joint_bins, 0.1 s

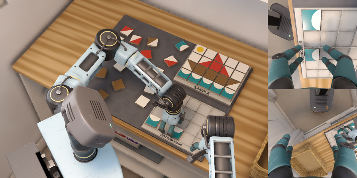R joints -28 134 56 115 -48 89 146, 372 -176 335, 0 0 -100, 0 100 0, 112, tips 19 -66 131, 19 66 131, -19 66 131, -19 -66 131. L joints 92 36 -108 107 -94 74 99, 431 109 61, 0 0 -100, 88 47 0, 54, tips 18 35 131, 19 -36 131, -19 -35 131, -19 35 131. Torso joints 698. Base. Camera -41 -523 1509, 25 50 -83, 87 -50 -4

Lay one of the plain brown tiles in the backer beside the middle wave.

128 128 128 127 129 129 128 255 128 128 128 128 128 128 128 128 128 128 128 128 133 147 124 144 126 128 122 122 128 128 128 128 128 128 128 128 128 128 128 128 127 128 128 128
